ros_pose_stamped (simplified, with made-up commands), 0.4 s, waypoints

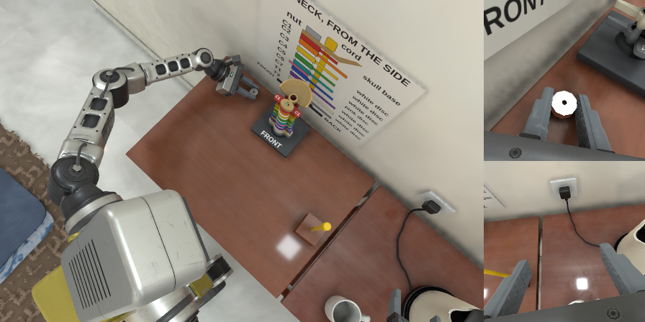R 451 -415 356, 65 20 -73, 30 -96 0, 80. L 589 269 19, 47 -67 -58, -82 -57 0, 26. Base. Camera 253 -97 1117, 14 18 -97, 79 -61 0
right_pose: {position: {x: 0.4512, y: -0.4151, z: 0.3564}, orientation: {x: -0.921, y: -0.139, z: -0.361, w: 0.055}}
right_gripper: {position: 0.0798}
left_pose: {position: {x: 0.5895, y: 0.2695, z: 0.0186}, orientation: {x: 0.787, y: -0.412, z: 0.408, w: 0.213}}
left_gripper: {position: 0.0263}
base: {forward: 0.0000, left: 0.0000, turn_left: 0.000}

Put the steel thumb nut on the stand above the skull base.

right_pose: {position: {x: 0.4511, y: -0.4152, z: 0.3565}, orientation: {x: -0.921, y: -0.139, z: -0.361, w: 0.055}}
left_pose: {position: {x: 0.5856, y: 0.2687, z: 0.0529}, orientation: {x: 0.786, y: -0.413, z: 0.408, w: 0.213}}
left_gripper: {position: 0.0114}
